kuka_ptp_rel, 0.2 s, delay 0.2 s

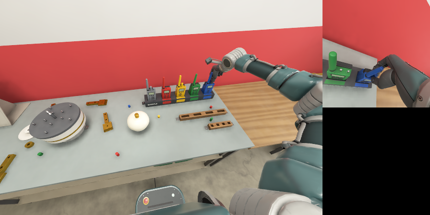R joints 97 63 -104 75 73 -52 38, 656 -437 948, 0 0 -100, 95 -31 0, 8, tips 15 34 125, 24 56 126, 6 57 124, -10 43 56, -22 42 51. Torso joints 660. Base. Head -9 50. Camera 129 -17 1377, 63 -10 -77, -16 -99 0

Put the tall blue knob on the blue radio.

PTP_REL {A1 0.86, A2 0.21, A3 0.63, A4 0.18, A5 0.33, A6 -1.33, A7 -0.65}
GRIP(24.2)
SET_thumb({thumb_x -0.2, thumb_y -6.9, thumb_z 0.1})
SET_index({index_x 0.1, index_y 9.8, index_z 0.0})
SET_middle({middle_x 0.0, middle_y 6.5, middle_z 0.9})
SET_ring({ring_x 0.1, ring_y -0.2, ring_z 3.1})
SET_little({little_x -0.3, little_y -1.0, little_z 1.1})
